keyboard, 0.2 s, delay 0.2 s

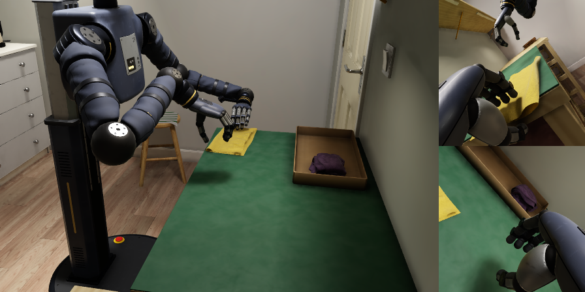R -7 445 1123, 14 99 1, 98 -14 12, 42, tips 14 19 124, 21 75 126, 4 75 125, -13 76 122, -28 78 109. L 69 560 1498, -11 75 -65, 12 66 74, 41, tips 15 -19 124, 21 -74 125, 4 -74 125, -13 -75 121, -28 -78 109. Base. Camera 1360, 0 39 92, 100 -1 0

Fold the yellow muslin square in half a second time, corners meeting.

L> d13 r1 s3 e3 x2 thumb 0 -2 0 index 0 3 0 middle -1 3 0 ring 0 2 0 little 0 3 0
